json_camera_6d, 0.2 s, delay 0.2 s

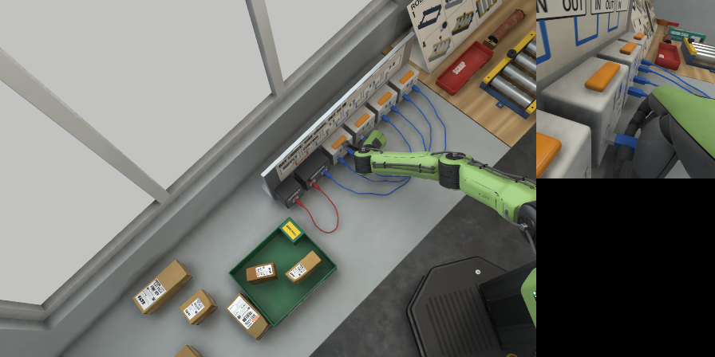R 355 -134 1702, -11 1 99, 72 -69 8, 4, tips 18 33 106, 18 59 108, 6 45 64, -10 43 56. Base. Camera 1621, -15 -33 -93
{"arm": {"position": [0.355, -0.134, 1.702], "rotation": [-0.682, -0.728, -0.070, 0.723, -0.685, 0.084], "gripper": 0.004, "thumb": [0.018, 0.033, 0.106], "index": [0.018, 0.059, 0.108], "middle": [0.006, 0.045, 0.064], "ring": [-0.010, 0.043, 0.056]}, "base": [0.000, 0.000, 0.000]}

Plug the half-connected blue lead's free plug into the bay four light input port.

{"arm": {"position": [0.351, -0.136, 1.704], "rotation": [-0.679, -0.730, -0.072, 0.725, -0.683, 0.092], "gripper": 0.000, "thumb": [0.018, 0.039, 0.103], "index": [0.019, 0.051, 0.104], "middle": [0.006, 0.045, 0.063], "ring": [-0.010, 0.042, 0.056]}, "base": [0.000, 0.000, 0.000]}
